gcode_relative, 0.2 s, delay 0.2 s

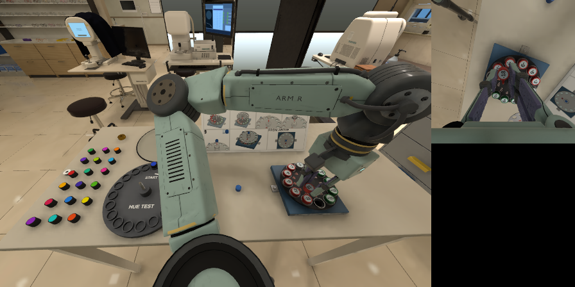R 426 -256 99, 0 0 -100, 94 34 0, 22. Base. Camera 238 -2 433, 72 -2 -69, -3 -100 0

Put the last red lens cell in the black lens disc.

G91 G1 X-1.9 Y-3.8 Z0.1 A0.0 B0.0 C-14.1 S12.3
